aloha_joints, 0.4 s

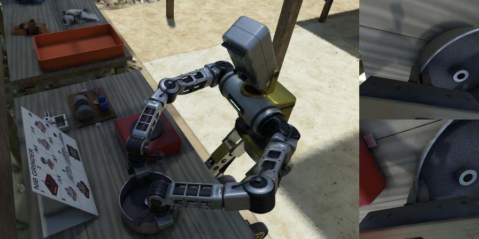R joints 94 -8 -107 44 -74 81 -133, 538 47 40, -1 0 -100, -6 100 0, 4. L joints 102 40 -114 78 -77 76 -143, 528 259 40, 0 0 -100, 5 -100 0, 4. Torso joints 279. Base. Camera 679 714 990, -30 -67 -68, -92 38 3
[1.780, 0.703, -1.992, 1.364, -1.350, 1.332, -2.492, 0.04, 1.647, -0.144, -1.868, 0.770, -1.291, 1.416, -2.318, 0.04, 0.279, 0.000, 0.000, 0.000]

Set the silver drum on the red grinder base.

[1.810, 0.710, -1.981, 1.372, -1.342, 1.362, -2.491, 0.00, 1.678, -0.132, -1.854, 0.785, -1.284, 1.437, -2.308, 0.00, 0.280, 0.000, 0.000, 0.000]
